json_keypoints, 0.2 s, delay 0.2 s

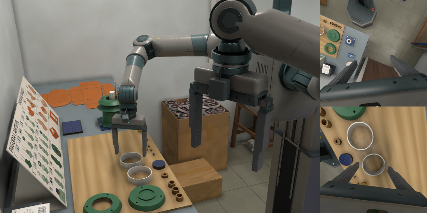R 556 -221 65, 0 -1 -100, 89 -45 1, 110. L 478 478 438, 0 0 -100, -54 84 0, 128. Base. Camera 748 1001 770, -24 -90 -38, -96 27 -2
{"right": {"points": [555.7, -220.1, 184.9, 497.9, -191.6, 64.5, 614.3, -250.1, 65.3]}, "left": {"points": [477.3, 478.4, 557.6, 437.5, 540.2, 437.4, 518.2, 416.1, 437.9]}, "base": [0.0, 0.0, 0.000]}

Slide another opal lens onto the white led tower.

{"right": {"points": [556.2, -219.7, 159.5, 498.4, -191.1, 39.1, 614.8, -249.5, 39.8]}, "left": {"points": [477.5, 478.5, 557.6, 437.6, 540.3, 437.3, 518.2, 416.2, 437.8]}, "base": [0.0, 0.0, 0.001]}
